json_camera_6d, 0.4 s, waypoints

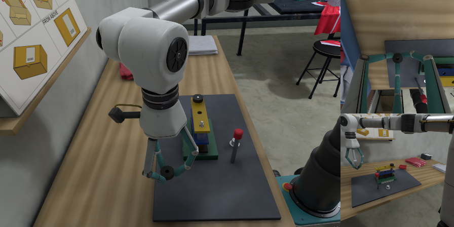R -6 132 507, 4 77 64, 52 -56 64, 25, tips 0 -19 199, 17 9 199, -16 10 199. Camera 542, -4 -77 -64
{"arm": {"position": [-0.006, 0.132, 0.507], "rotation": [-0.851, -0.308, 0.426, 0.524, -0.564, 0.638], "gripper": 0.025, "thumb": [0.000, -0.019, 0.199], "index": [0.017, 0.009, 0.199], "middle": [-0.016, 0.010, 0.199]}}

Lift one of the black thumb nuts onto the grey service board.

{"arm": {"position": [-0.004, 0.198, 0.562], "rotation": [-0.044, -0.638, 0.769, 0.998, -0.055, 0.012], "gripper": 0.011, "thumb": [0.000, -0.009, 0.196], "index": [-0.001, 0.001, 0.193], "middle": [-0.001, 0.003, 0.194]}}
